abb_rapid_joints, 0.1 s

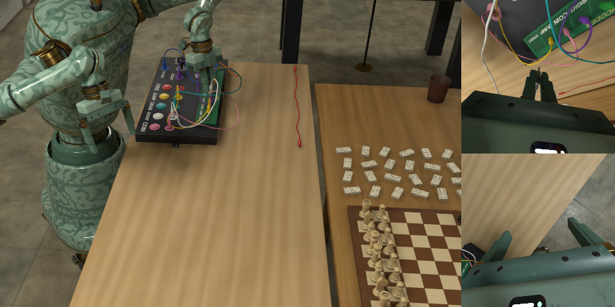R joints 137 82 -90 115 -136 127 -172, 489 -444 992, 32 -13 -94, -38 -92 -1, 110. L joints 131 15 -99 95 127 -91 78, 555 -2 932, 22 -12 -97, 46 89 0, 10. Torso joints 156. Base. Camera 1235 -1400 1840, -31 73 -60, 92 40 1
T_ROB_R: MoveAbsJ [136.8,82.3,-90.2,114.6,-136.3,127.3,-172.2], vmax, fine, tool0;
T_ROB_R: g_MoveTo 110.0;
T_ROB_L: MoveAbsJ [130.6,15.4,-98.9,94.9,127.2,-91.2,78.2], vmax, fine, tool0;
T_ROB_L: g_MoveTo 10.4;
Set_torso [155.7];
Set_base [0.0,0.0,0.0];

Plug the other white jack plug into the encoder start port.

T_ROB_R: MoveAbsJ [136.9,82.3,-90.2,114.7,-136.4,127.4,-172.3], vmax, fine, tool0;
T_ROB_L: MoveAbsJ [134.5,14.3,-104.0,102.2,117.9,-84.9,97.6], vmax, fine, tool0;
T_ROB_L: g_MoveTo 0.3;
Set_base [0.0,-0.1,0.0];
